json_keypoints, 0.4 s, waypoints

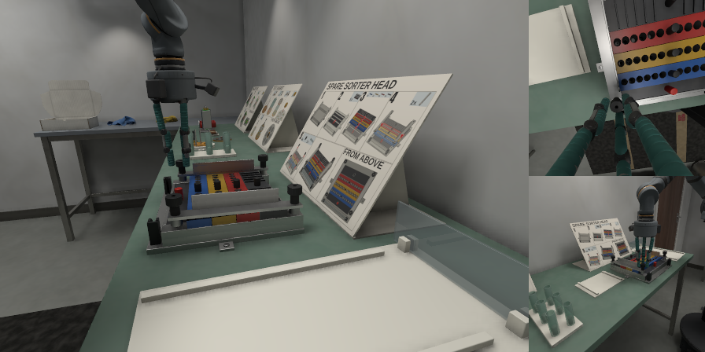R 638 3 91, 0 0 -100, -46 -89 0, 30. Base. Camera 76 -389 248, 91 30 -30, 30 -95 -2
{"arm": {"points": [637.5, 3.4, 211.3, 649.6, 25.4, 91.3, 626.5, -18.9, 91.3]}, "base": [0.0, 0.0, 0.000]}

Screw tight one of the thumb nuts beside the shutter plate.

{"arm": {"points": [636.9, 3.4, 211.5, 654.5, 5.9, 91.6, 621.2, 0.0, 91.4]}, "base": [0.5, 0.4, 0.000]}
